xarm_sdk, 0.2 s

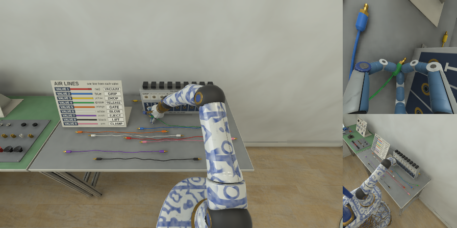R 648 281 873, 32 45 -83, 95 -18 27, 11, tips 0 -16 132, 11 6 131, -10 7 132. Base. Head 0 48. Camera 20 151 1595, 67 0 -74, 0 -100 0
arm.set_servo_cartesian([648.1, 280.8, 872.6, 162.1, -28.6, 88.1])
arm.set_gripper_position(68)
arm.move_thumb(0.0, -16.5, 131.8)
arm.move_index(10.7, 6.0, 130.6)
arm.move_middle(-10.1, 7.1, 132.0)
base.move(0.0, 0.0, 0.0)
head.move(0.0, 48.0)

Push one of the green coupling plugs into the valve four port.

arm.set_servo_cartesian([627.0, 256.3, 906.4, 160.9, -28.7, 81.2])
arm.set_gripper_position(1)
arm.move_thumb(0.0, -12.5, 129.8)
arm.move_index(9.1, 5.2, 130.7)
arm.move_middle(-6.1, 2.1, 128.0)
base.move(-0.1, -0.1, 0.0)
head.move(-0.1, 47.9)
